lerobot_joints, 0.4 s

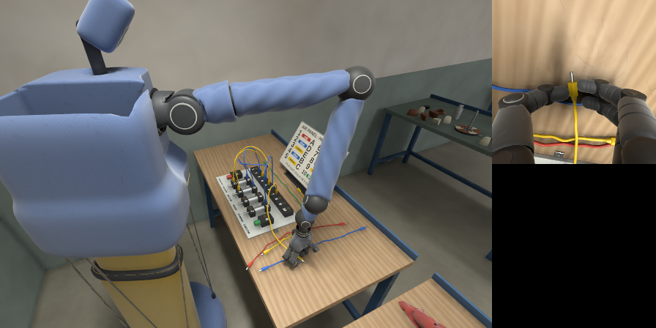R joints -9 101 -101 121 20 -18 -43, -57 -659 852, -1 0 -100, -56 83 1, 15, tips 0 -19 158, 15 14 160, -15 24 159. Torso joints 922. Base. Camera -723 -418 1847, 82 -2 -57, -4 -100 -2
{"j1.pos": -8.7, "j2.pos": 101.0, "j3.pos": -100.9, "j4.pos": 120.8, "j5.pos": 20.1, "j6.pos": -18.3, "j7.pos": -43.0, "grip.pos": 10, "thumb_x.pos": 0.0, "thumb_y.pos": -18.7, "thumb_z.pos": 158.2, "index_x.pos": 15.2, "index_y.pos": 13.6, "index_z.pos": 159.9, "middle_x.pos": -15.2, "middle_y.pos": 24.3, "middle_z.pos": 159.3, "t1.pos": 922.4, "forward.pos": 0.0, "left.pos": 0.0, "turn_left.pos": 0.0}

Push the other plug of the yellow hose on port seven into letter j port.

{"j1.pos": -8.7, "j2.pos": 100.8, "j3.pos": -100.8, "j4.pos": 120.7, "j5.pos": 20.0, "j6.pos": -18.5, "j7.pos": -42.9, "grip.pos": 0, "thumb_x.pos": 0.0, "thumb_y.pos": -11.2, "thumb_z.pos": 153.6, "index_x.pos": 15.2, "index_y.pos": 6.4, "index_z.pos": 156.3, "middle_x.pos": -15.2, "middle_y.pos": 16.9, "middle_z.pos": 157.1, "t1.pos": 922.1, "forward.pos": 0.0, "left.pos": 0.0, "turn_left.pos": 0.0}
